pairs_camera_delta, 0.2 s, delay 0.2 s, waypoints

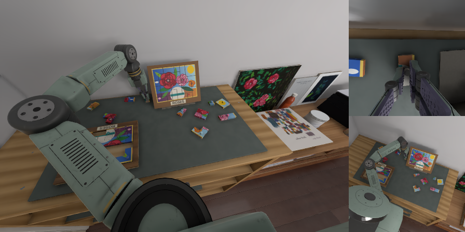R -170 -123 692, 15 58 80, 97 -26 1, 9. Base. Camera 464, 0 -68 -73

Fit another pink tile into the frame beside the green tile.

position x=-10 y=-13 z=-29 rotation rx=+0.0 ry=+0.2 rz=+0.6 grip=-9 | base forward=+0 left=+0 turn_left=+0.0
